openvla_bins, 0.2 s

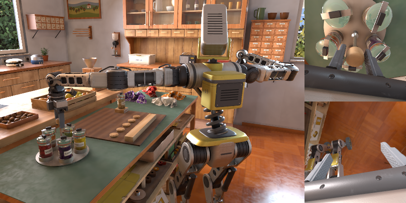R 574 -102 1548, -1 96 28, 96 -7 27, 110. L -425 103 1073, -1 96 27, 64 21 -74, 42. Base. Camera 555, 1 -96 -28

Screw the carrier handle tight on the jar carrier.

128 128 128 128 128 128 255 128 128 128 128 51 107 97 128 128 128
